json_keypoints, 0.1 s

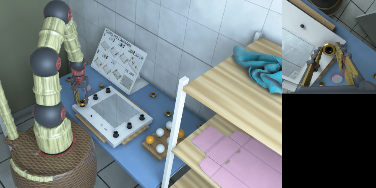R 451 135 75, 1 0 -100, -22 98 0, 42. Base. Camera -645 -665 1307, 70 27 -66, 40 -92 5
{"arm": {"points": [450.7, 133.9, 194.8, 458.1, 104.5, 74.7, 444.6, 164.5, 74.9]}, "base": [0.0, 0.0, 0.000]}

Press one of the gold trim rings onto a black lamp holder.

{"arm": {"points": [450.1, 134.4, 193.8, 456.6, 109.2, 73.7, 445.1, 160.8, 73.9]}, "base": [0.2, 0.0, 0.000]}
